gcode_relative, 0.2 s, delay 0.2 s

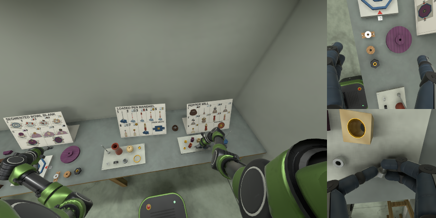R 468 -406 16, 0 -6 -100, 6 -100 6, 7, tips 0 -15 129, 12 8 130, -12 12 131. L 450 677 269, 15 34 -93, 97 -23 8, 126, tips 0 75 145, 12 -74 147, -12 -74 147. Base. Camera 110 -11 1037, 63 -10 -77, -15 -99 0

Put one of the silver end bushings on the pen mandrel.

T1 G91 G1 X0.6 Y0.1 Z13.9 A0.0 B0.0 C0.0 S0.0
T2 G91 G1 X-0.3 Y0.1 Z0.1
